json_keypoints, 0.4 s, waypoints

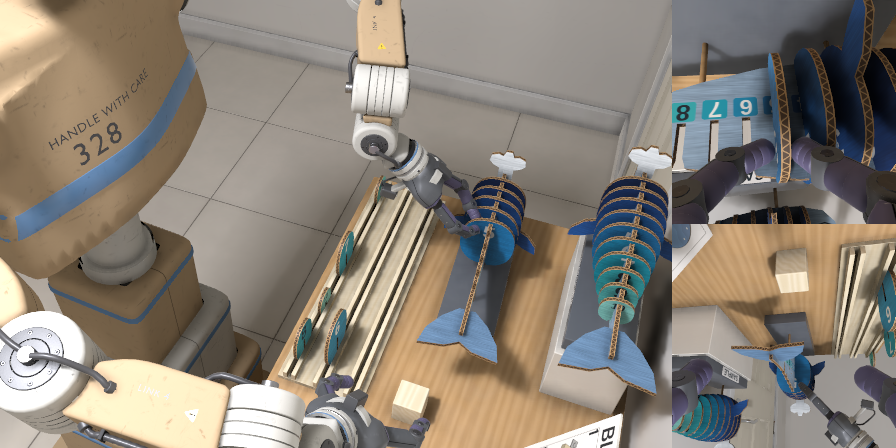R 543 -161 208, 11 74 -67, -99 15 0, 89, tips 0 -53 146, 0 53 146. L 543 239 150, 67 21 -72, -21 97 9, 9, tips 0 12 146, 0 -13 147. Base. Camera 678 -601 1007, -28 63 -73, 91 41 0
{"right": {"points": [530.0, -249.0, 288.5, 597.2, -169.0, 208.1, 489.1, -152.4, 208.6], "thumb": [0.0, -53.4, 145.8], "index": [0.0, 52.7, 146.3]}, "left": {"points": [463.2, 214.2, 235.7, 540.0, 253.1, 150.9, 546.0, 224.7, 148.3], "thumb": [0.0, 12.4, 145.7], "index": [0.0, -13.3, 146.8]}, "base": [0.0, 0.0, 0.000]}

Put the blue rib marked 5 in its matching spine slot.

{"right": {"points": [529.8, -249.1, 288.5, 597.0, -169.1, 208.1, 488.9, -152.4, 208.6], "thumb": [0.0, -53.5, 145.8], "index": [0.0, 53.0, 146.3]}, "left": {"points": [454.3, 211.9, 245.2, 530.7, 252.8, 160.6, 537.6, 220.4, 157.7], "thumb": [0.0, 16.7, 146.7], "index": [0.0, -13.3, 146.7]}, "base": [0.0, 0.1, 0.000]}
